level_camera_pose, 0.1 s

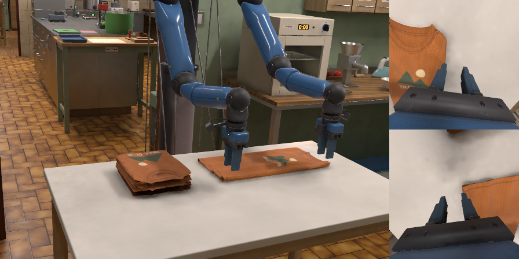R 159 565 1421, -1 100 0, -42 0 91, 36. L 515 565 1585, 0 100 0, 42 0 -91, 36. Base. Camera 642, 2 30 95, 100 -6 0
R540641605499600500458500591036 L629641646500600500542500409036 B500500500

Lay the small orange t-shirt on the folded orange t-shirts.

R543641607500600500458500591036 B497487500
